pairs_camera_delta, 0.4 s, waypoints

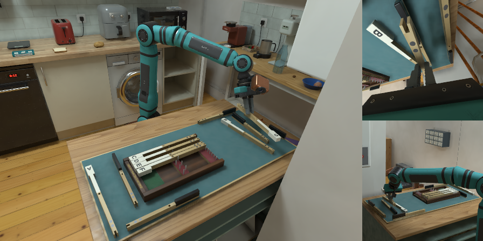R 325 -43 1051, 15 99 6, 94 -16 31, 12. Camera 1520, 4 -83 -55

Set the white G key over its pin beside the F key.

position x=-111 y=+50 z=-89 rotation rx=-1.2 ry=+24.5 rz=+16.7 grip=-12
